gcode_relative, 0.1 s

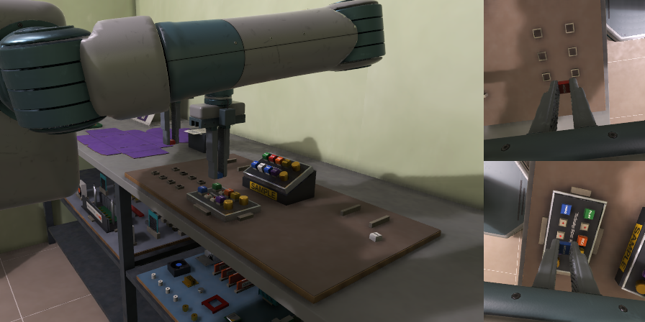R 470 4 105, 0 0 -100, 100 5 0, 18. L 484 264 132, 0 0 -100, -100 0 0, 18. Base. Camera -46 -742 397, 60 75 -28, 79 -61 3

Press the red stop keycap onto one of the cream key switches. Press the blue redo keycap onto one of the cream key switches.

T1 G91 G1 X-1.9 Y0.2 Z-1.5 A0.2 B-0.3 C-0.7 S8.9
T2 G91 G1 X0.0 Y0.0 Z0.0 A0.0 B0.0 C0.0 S8.8
